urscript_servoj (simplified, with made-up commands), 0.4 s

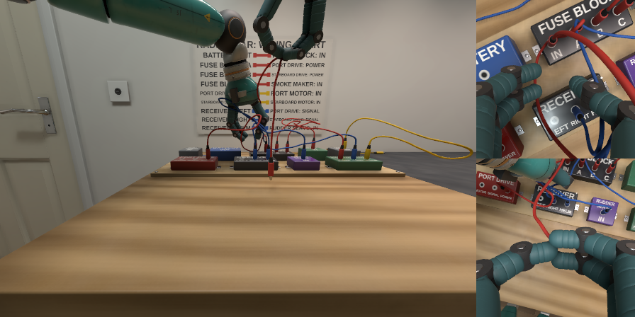R joints 141 66 -83 111 100 -80 151, 508 -77 236, 41 14 -90, 28 -96 -2, 0, tips 0 -7 129, 12 3 130, -12 3 131. L joints 122 38 -83 72 -88 68 -56, 646 -34 93, 32 -23 -92, -49 -87 5, 26, tips 0 22 145, 12 -22 147, -12 -21 147. Torso joints 396. Base. Head 0 13. Camera 191 0 125, 98 0 -22, 0 -100 0
right: servoj([2.4547, 1.1481, -1.4417, 1.9330, 1.7440, -1.3877, 2.6419])
right: rq_move(255)
right: set_thumb([0.000, -0.007, 0.129])
right: set_index([0.012, 0.003, 0.130])
right: set_middle([-0.012, 0.003, 0.131])
left: servoj([2.1326, 0.6560, -1.4437, 1.2600, -1.5399, 1.1810, -0.9731])
left: rq_move(202)
left: set_thumb([0.000, 0.022, 0.145])
left: set_index([0.012, -0.022, 0.147])
left: set_middle([-0.012, -0.021, 0.147])
set_torso([0.396])
set_base([0.000, 0.000, 0.0000])
set_head([0.0003, 0.2190])

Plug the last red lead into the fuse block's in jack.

right: servoj([2.4550, 1.1477, -1.4417, 1.9336, 1.7440, -1.3877, 2.6428])
right: set_thumb([0.000, -0.003, 0.126])
right: set_index([0.012, 0.000, 0.128])
right: set_middle([-0.012, -0.001, 0.129])
left: servoj([2.1058, 0.5827, -1.4263, 1.1049, -1.5225, 1.1514, -1.0625])
left: rq_move(220)
left: set_thumb([0.000, 0.016, 0.144])
left: set_index([0.012, -0.015, 0.146])
left: set_middle([-0.012, -0.016, 0.146])
